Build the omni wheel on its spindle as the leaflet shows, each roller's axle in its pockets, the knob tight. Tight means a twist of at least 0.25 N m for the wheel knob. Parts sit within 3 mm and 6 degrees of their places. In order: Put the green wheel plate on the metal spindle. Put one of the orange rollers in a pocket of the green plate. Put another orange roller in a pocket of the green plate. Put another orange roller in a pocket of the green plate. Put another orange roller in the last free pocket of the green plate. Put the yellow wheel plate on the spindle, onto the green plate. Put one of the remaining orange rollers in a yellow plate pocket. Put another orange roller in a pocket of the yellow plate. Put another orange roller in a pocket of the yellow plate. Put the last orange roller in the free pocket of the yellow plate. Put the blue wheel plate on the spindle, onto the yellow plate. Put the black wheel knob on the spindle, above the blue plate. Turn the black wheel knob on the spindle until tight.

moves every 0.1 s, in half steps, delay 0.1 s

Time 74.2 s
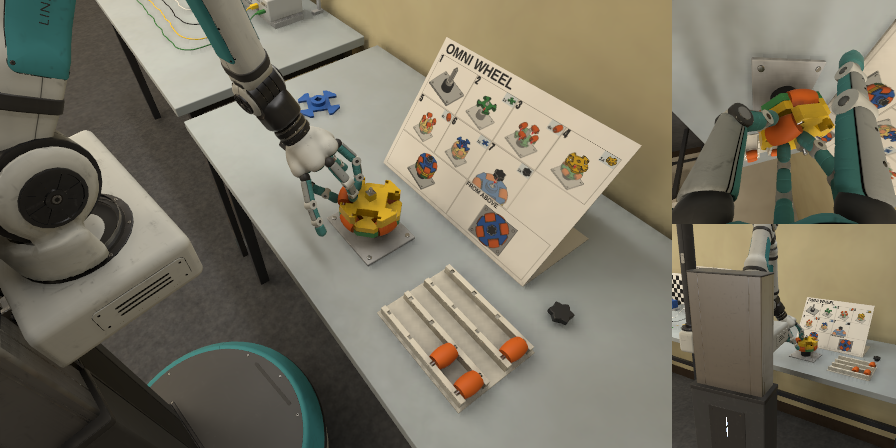C550 R498649391553583483582445483033t500475646i594470644m514520647r486520646l410471645e443503371

R480450491501504498500t500498500i509497494r499502500l490497494
R482432477501510498500i511497492l487496492
R503432444502514501500i510497492l487496491
R530444412504520502500i508497494r499501500l489496491
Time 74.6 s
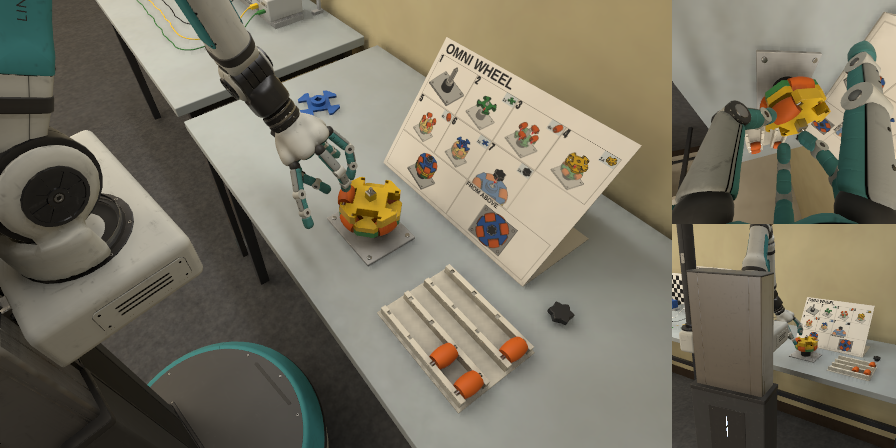C550 R494640389553583482580444481038t500472647i602467638m516522647r484522646l401468640e436496363

R548460395504526500500i507498494l492497493
R555470393503528499500l494498495
R559480395504530500500i502499498
R562490394504532500500
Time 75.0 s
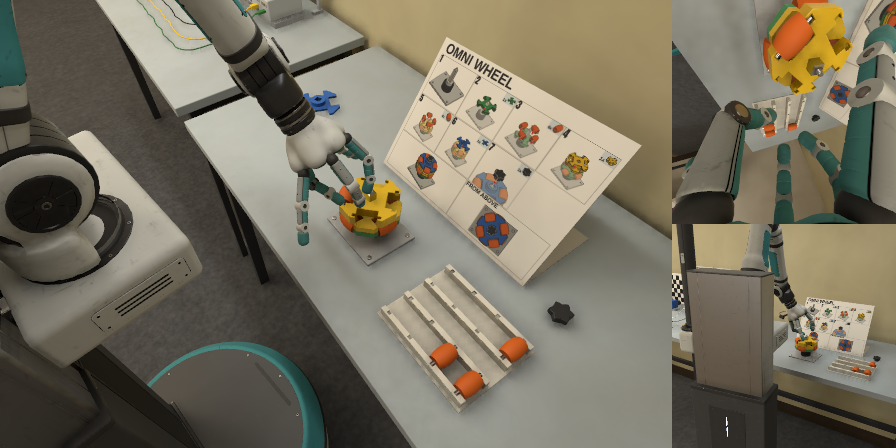C550 R503630369549584476576445465039t500472647i611464631m516522647r483523646l389464631e433491348

R562504394503532499500l499500499
R563518396503532499500i501500499
R562536403504532500500
R562552409504532500500i501500499
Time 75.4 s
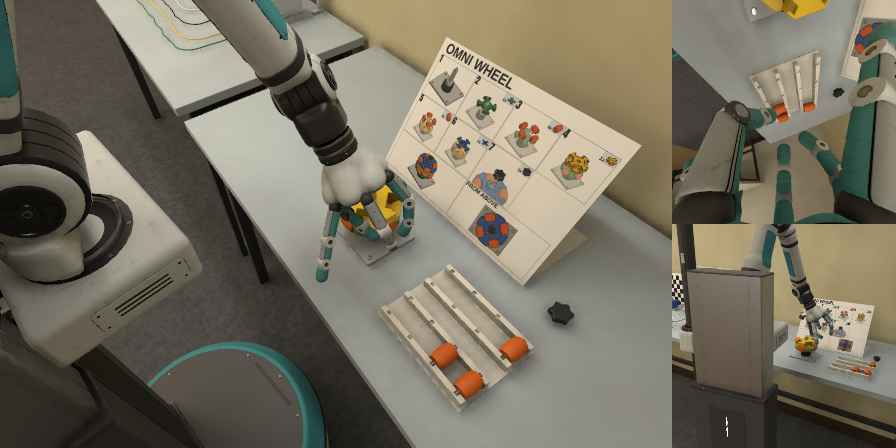C550 R516631347542585468566447447039t500472647i612463630m516522647r483523646l387464629e440492343

R557570416503528499500
R553580425503526499500
R544582439503522499500
R536578452503516499500
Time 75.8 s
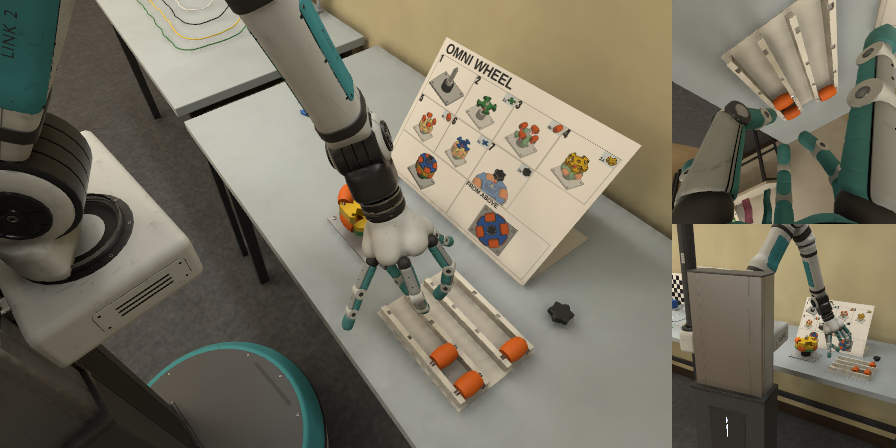C550 R528645328534586462553449432039t500472647i611464631m516522647r483523646l387464629e460501341

R523560467503510499500
R513540480501506498500
R506518492
hold
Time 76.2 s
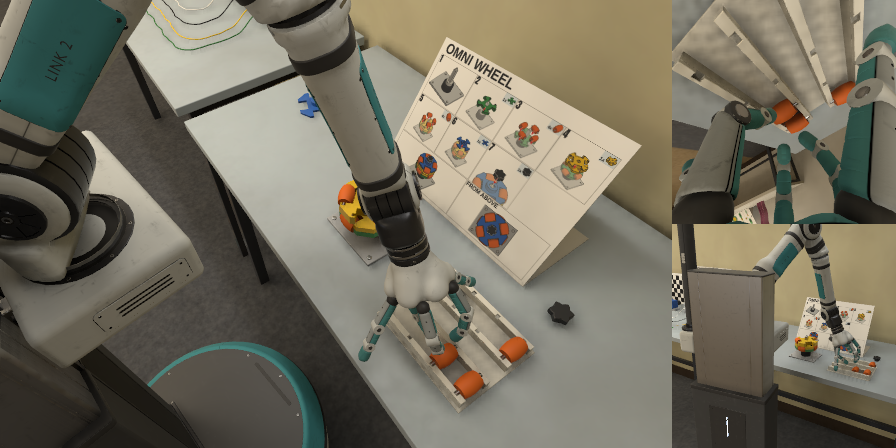C550 R534658321531587461547450427039t500472647i611464631m516522647r483523646l387464629e473511339

hold
hold
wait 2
R497500501
hold
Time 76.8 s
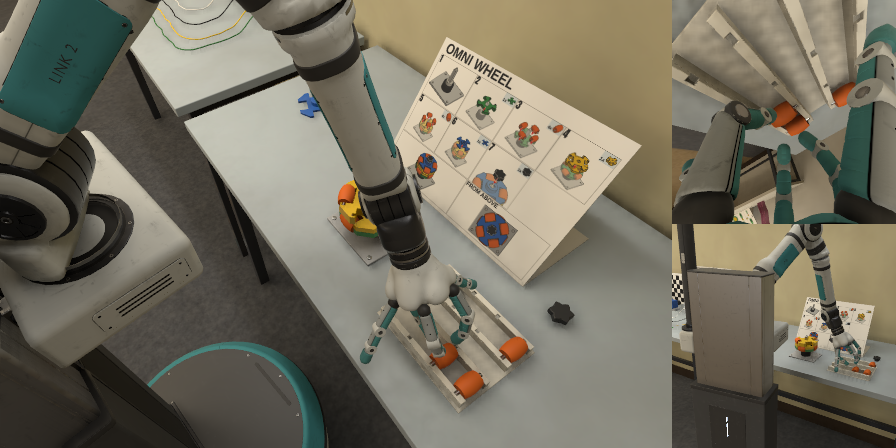C550 R534659321531586460546450427039t500472647i611464631m516522647r483523646l387464629e474511339

R496498500
hold
hold
hold
R502510495
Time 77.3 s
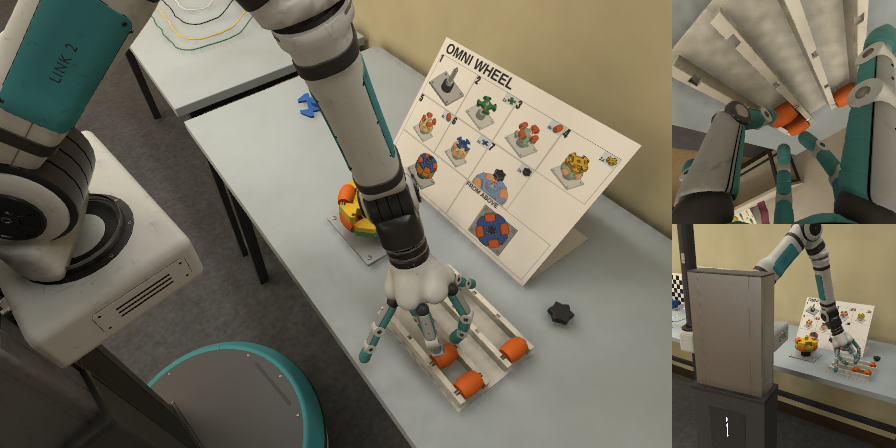C550 R534659321531586460547450427039t500472647i611464631m516522647r483523646l387464629e474511339

R507522488500502500500
R511532485
R512534483
R508526486
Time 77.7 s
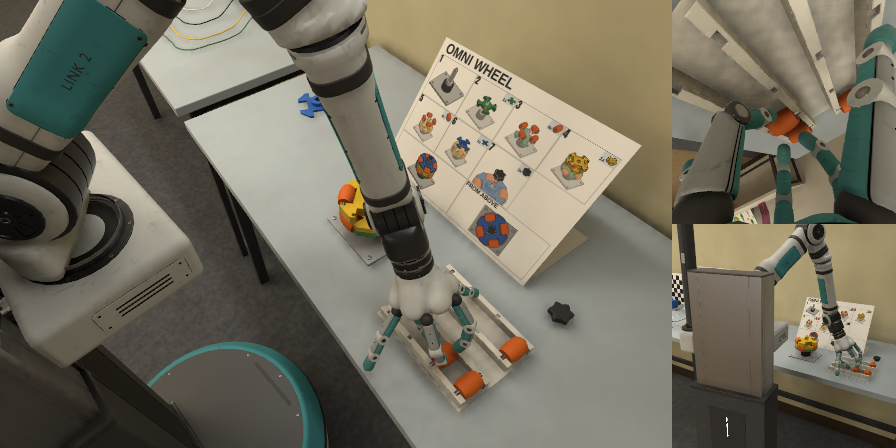C550 R536664319530586460546450427039t500472647i611464631m516522647r483523646l387464629e477515339

R504516491
R500506496
hold
hold
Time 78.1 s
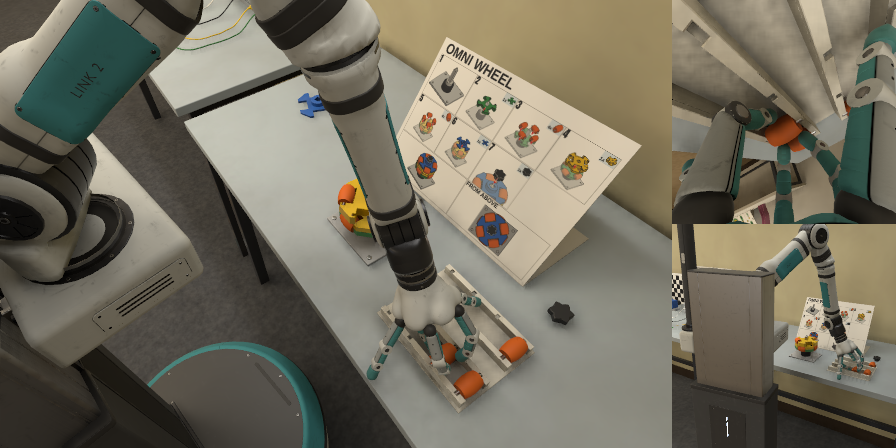C550 R537667317531586460546450427039t500473646i611464631m516522647r483523646l387464629e480518338

hold
Rt500503500m498497500r502498500
Rt500507500m496494500r504495500
Rt500510500m497496500r506492500
Rt500505500m497496500r503496500
Rt500502499m498498499r501499499
Rt500505496i500500499m496495497r502496497l503501503
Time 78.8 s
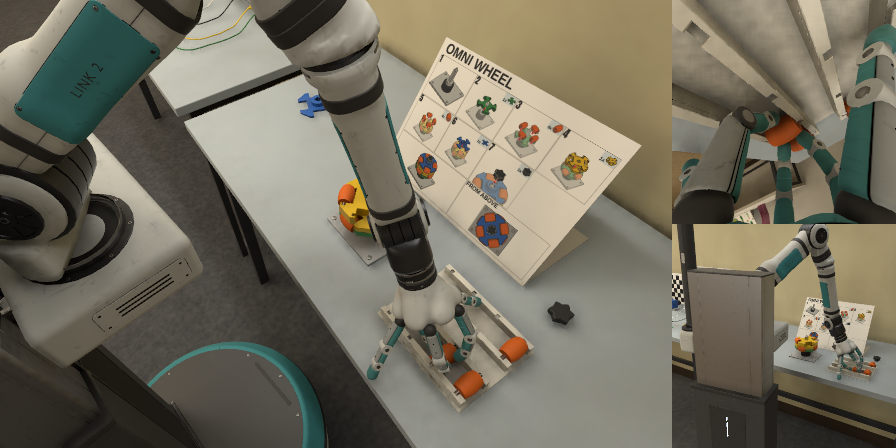C550 R537667317531586460546450427031t500477648i611464631m514519648r486520648l387464629e480518338

Rt500509495i497501503m495492496r504494496l506502505
Ri494502505m495492496r504493496
R498490499i494502505l506502505
R498476499i494502504l506502505
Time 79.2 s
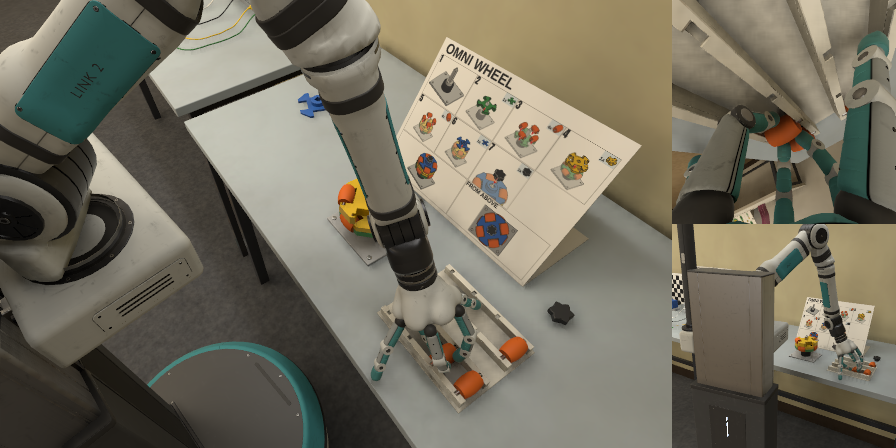C550 R537667317531586460546450427029t500478647i606466635m513518647r486519646l392465634e480518338

R495456507502490501500i495502504m496493496l506502505
R487436520505470502500i496501503l506502504
R476426540508446506500i495501503l507502504
R465430561510424511500i499500501l507502504
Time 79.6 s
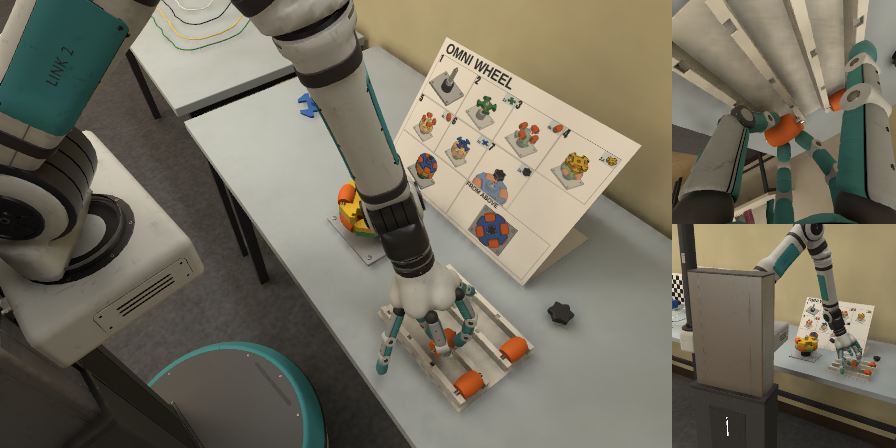C550 R535657320535588467557452433029t500478647i601467640m513518647r486519646l400468639e474511337

R461444568510416511500l507502504
R466462562509422508500i499501501l507502504
R470474554508430508500i499501501l506502503
R474482543504444506500i499500500
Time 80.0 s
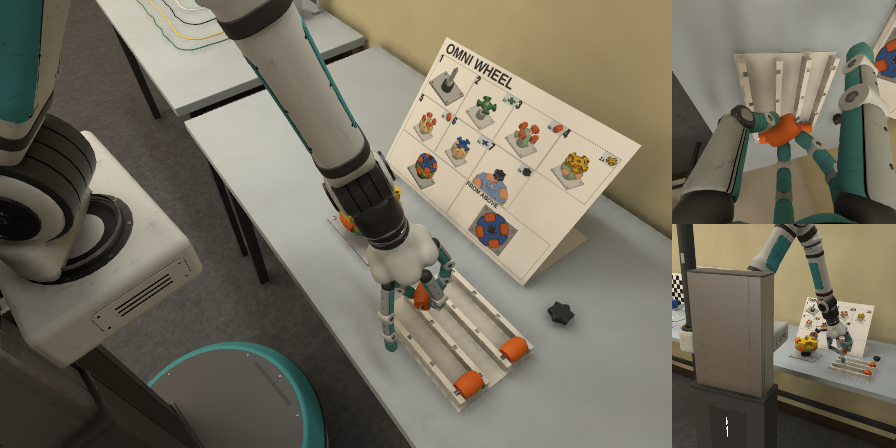C550 R528646335540592495588461474029t500478647i599468641m513518647r486519646l408470644e458499334

R482488531504460502500
R488492523504470500500
R489492519505472498500
R489494519503472497500
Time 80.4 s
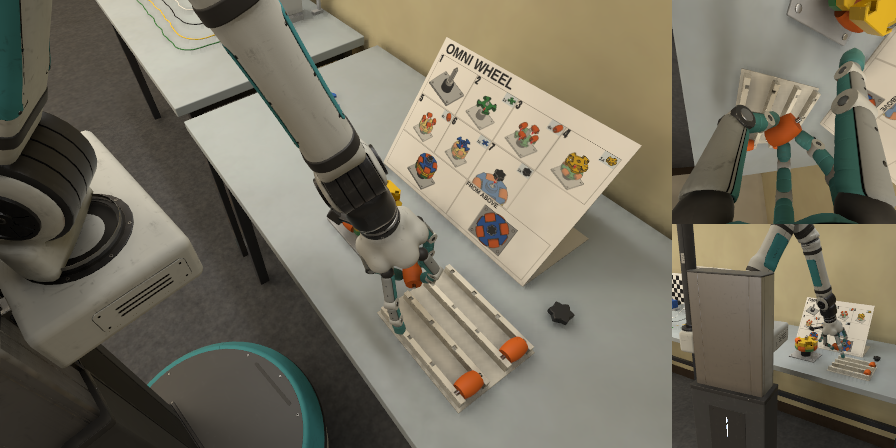C550 R525644342537592509593463500029t500478647i594469643m513518647r486519646l410471645e453496333

R489492519503472497500t500509495i505499497m497493496
R489492519503472499500
R485490524504468500500
R476486546509442495500
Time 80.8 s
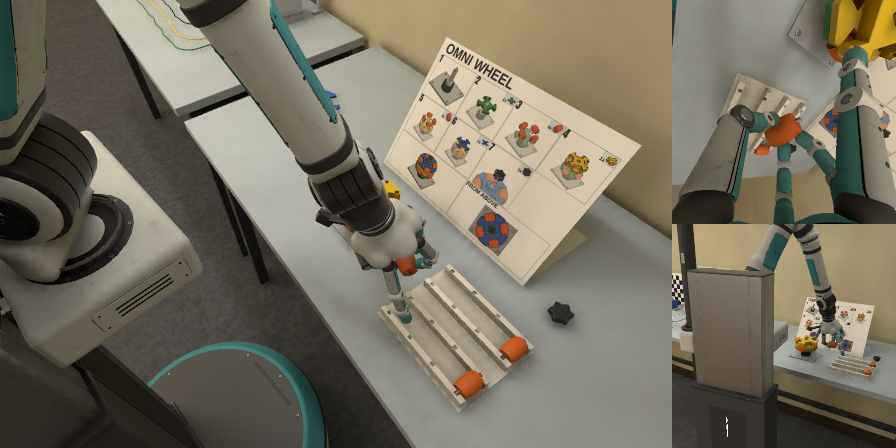C550 R522642347536592518590461518029t500478646i598468642m513518646r487519646l410471645e451496332

R466482568510414491500
R459482583512400488500
R457488588516400488500
R462502582517412492500
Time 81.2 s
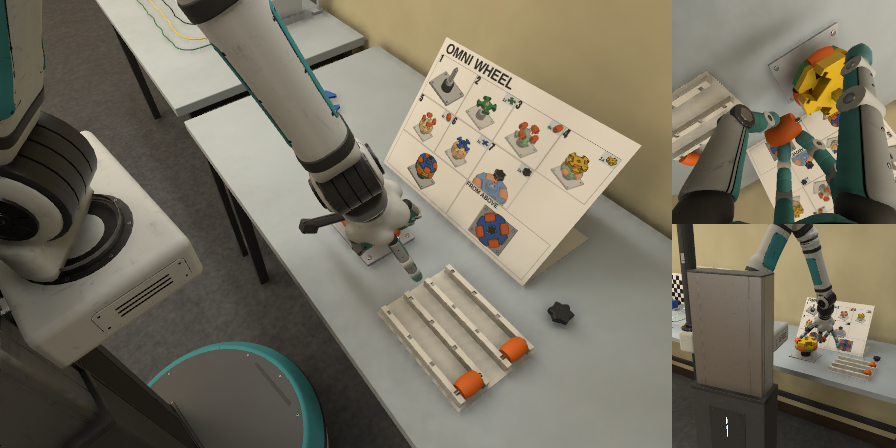C550 R515639362522587544561453564029t500478646i599468641m513518646r487519646l410471645e451495332

R468516569515428496500
R480524541512454499500
R491524516506478501500
R497514501
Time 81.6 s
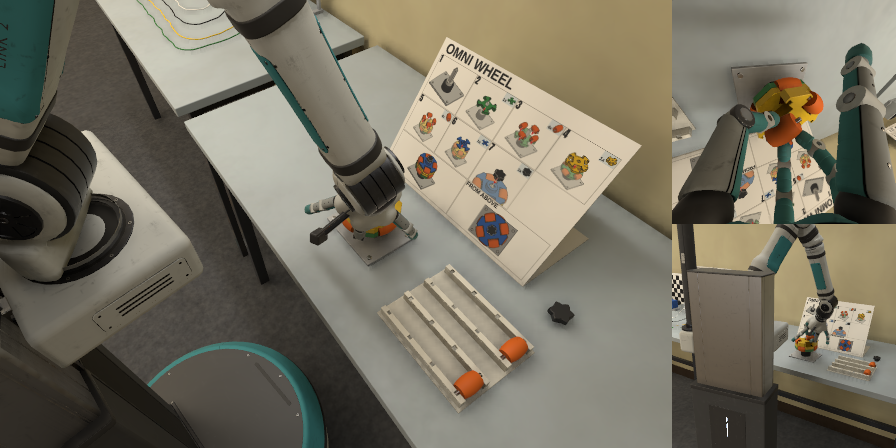C550 R509642375502582557527445579029t500478646i599468641m513518646r487519646l410471645e459500334

R498504499502498501500
hold
hold
R498504499500502500500
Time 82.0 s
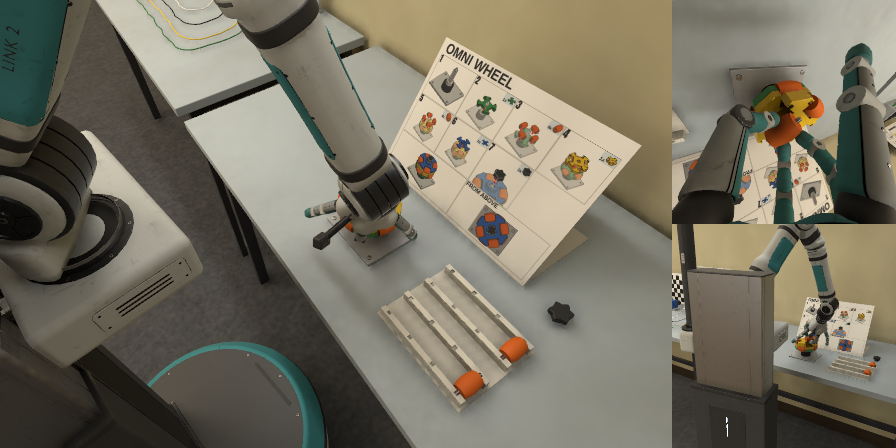C550 R508644375500582558525444579029t500478646i599468641m513518646r487519646l410471645e462502335

R498508499
R500508500499502502500
R503506499498502499500
R500506500498500495500
